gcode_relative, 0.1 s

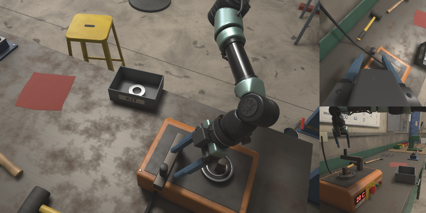R 516 444 274, 56 -14 -82, -25 -97 0, 56. Camera 670 677 867, -23 -55 -80, -94 35 3

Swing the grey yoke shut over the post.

G4 P0
